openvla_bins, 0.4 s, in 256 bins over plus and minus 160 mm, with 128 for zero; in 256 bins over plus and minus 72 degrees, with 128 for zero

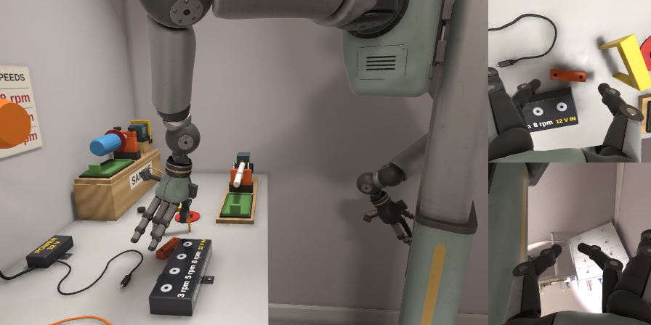R 565 257 1020, 60 80 2, 46 -37 81, 25, tips 0 -22 145, 23 102 129, 0 21 146, -23 101 131. L -183 160 739, -20 93 32, 36 -23 90, 94, tips 0 57 145, 23 -103 129, 0 -55 147, -23 -102 129. Base. Camera 1241, -1 -96 -27

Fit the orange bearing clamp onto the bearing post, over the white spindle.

128 128 128 128 128 128 50 128 128 128 128 128 128 128 128 128 128 128 128 127 139 130 127 128 128 166 128 123 129 128 130 129 128 135 129 128 130 130 128 128 128
